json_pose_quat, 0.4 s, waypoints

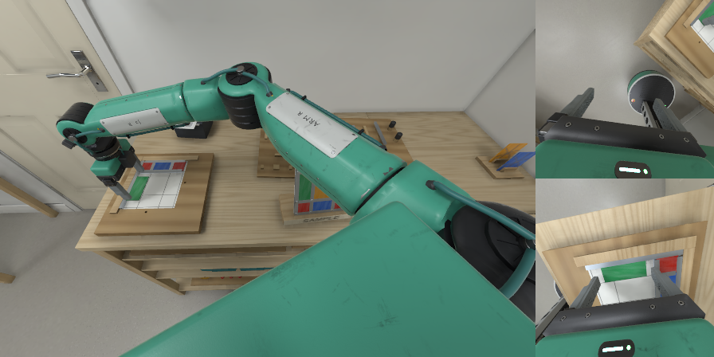R 639 148 57, 0 0 -100, 90 -44 0, 95. L 384 402 274, 0 0 -100, 0 -100 0, 110. Base. Head -28 52. Camera 121 -32 547, 54 -29 -79, -47 -88 0
{"right": {"position": [0.639, 0.148, 0.057], "rotation": [0.000, -0.849, -0.528, -0.001], "gripper": 0.095}, "left": {"position": [0.384, 0.402, 0.274], "rotation": [0.001, 1.000, 0.000, -0.001], "gripper": 0.110}, "base": [0.000, 0.000, 0.000], "head": [-0.489, 0.903]}

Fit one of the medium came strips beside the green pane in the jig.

{"right": {"position": [0.645, 0.077, 0.097], "rotation": [0.001, -0.852, -0.523, 0.003]}, "left": {"rotation": [0.000, 1.000, 0.000, -0.001]}, "base": [0.000, 0.000, 0.001]}
